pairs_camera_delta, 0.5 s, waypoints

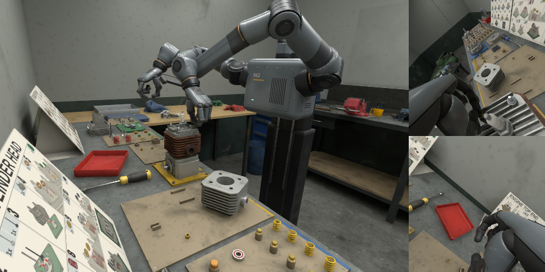R -241 -164 982, -3 95 30, -83 14 -54, 9, tips 17 28 107, 26 64 109, 6 43 74, -13 40 67. L -26 -33 777, -3 96 29, -64 -25 73, 0, tips 15 -42 104, 24 -52 108, 6 -45 65, -13 -42 58. Base. Camera 379, 4 -95 -29

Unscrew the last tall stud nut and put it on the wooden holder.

R: position x=-2 y=+1 z=+0 rotation rx=+0.0 ry=+0.0 rz=-0.1 thumb thumb_x=+0 thumb_y=-1 thumb_z=+0 index index_x=+0 index_y=+0 index_z=+0 middle middle_x=+0 middle_y=+0 middle_z=+0 ring ring_x=+0 ring_y=+0 ring_z=-1 | L: position x=-7 y=+3 z=-5 rotation rx=-2.1 ry=+54.7 rz=+17.3 grip=+9 thumb thumb_x=+3 thumb_y=+14 thumb_z=+4 index index_x=+1 index_y=-10 index_z=+1 middle middle_x=+0 middle_y=+1 middle_z=+10 ring ring_x=+0 ring_y=+2 ring_z=+9 | base forward=+0 left=+0 turn_left=+0.0
